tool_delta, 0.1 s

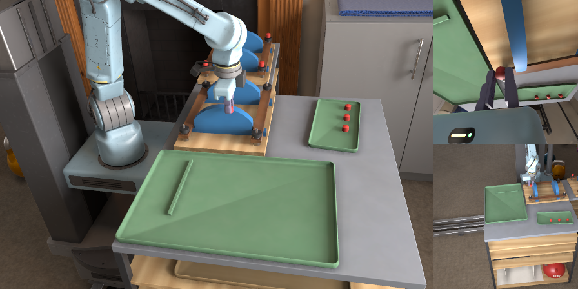R 0 529 925, 0 100 0, 23 0 97, 17. Base. Camera 654, -4 58 82, 100 6 0

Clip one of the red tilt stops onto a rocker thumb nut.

R550492487500500498483 B500500500
